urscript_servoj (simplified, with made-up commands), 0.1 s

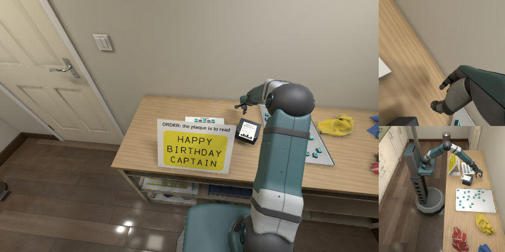R joints 7 46 86 9 -17, 734 -75 80, 4 -18 -98, 99 12 2, 20, tips 15 22 124, 15 72 125, 6 43 74. Torso joints 620. Base. Camera 16 182 747, 63 7 -77, 12 -99 0
servoj([0.1169, 0.7998, 1.4998, 0.1577, -0.3001])
rq_move(201)
set_thumb([0.015, 0.022, 0.124])
set_index([0.015, 0.072, 0.125])
set_middle([0.006, 0.043, 0.074])
set_torso([0.620])
set_base([0.000, 0.000, 0.0000])

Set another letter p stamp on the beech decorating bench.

servoj([0.2202, 0.8466, 1.4380, 0.1574, -0.4607])
set_index([0.014, 0.071, 0.125])
set_base([0.000, 0.000, -0.0001])
